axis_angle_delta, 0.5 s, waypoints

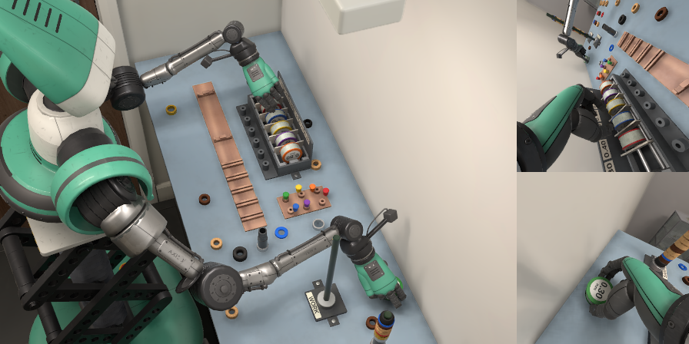R 594 -510 20, 36 -2 -93, -4 -100 0, 52, tips 15 9 125, 24 76 125, 6 76 125, -10 43 56, -22 42 50. L 572 72 122, 40 -8 -92, 17 99 -1, 16, tips 16 -24 125, 16 -68 126, 7 -43 74, -10 -40 66, -21 -39 59. Base. Camera -47 -1054 1540, 27 53 -80, 89 -46 0

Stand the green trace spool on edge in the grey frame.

right position: 0.0 2.9 5.0; rotation: 0.14 -0.27 0.95 3.5; gripper: 3.7; thumb: 0.1 1.6 -0.1; index: 0.0 -0.7 -0.1; middle: 0.0 -0.8 -0.2; ring: 0.0 0.0 0.0; little: 0.1 0.0 0.1
left position: 0.3 0.8 0.7; rotation: -0.98 0.19 0.10 6.1; gripper: 2.1; thumb: -0.1 0.3 -0.1; index: -0.1 -0.4 0.0; middle: 0.0 0.0 0.0; ring: 0.0 -0.1 -0.1; little: 0.0 0.0 0.0
base: 0.0 0.0 0.0
